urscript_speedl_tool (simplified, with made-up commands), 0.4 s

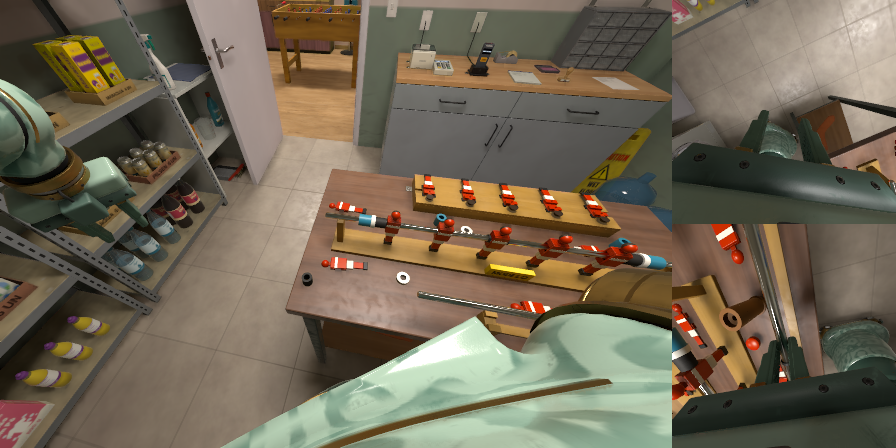R 595 424 87, 4 98 19, -20 19 -96, 13. L -375 308 247, -13 98 15, 74 0 67, 42. Base. Head -23 50. Camera 521, 0 77 64, 100 0 0

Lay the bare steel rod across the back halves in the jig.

right: speedl(in_tool([0.002, -0.075, -0.204, -0.02, 0.00, -0.15]), a=5)
right: rq_move(254)
left: speedl(in_tool([0.000, 0.000, 0.000, 0.00, 0.00, 0.00]), a=5)
left: rq_move(156)
set_base([0.000, 0.000, 0.000])
set_head([0.00, 0.00])
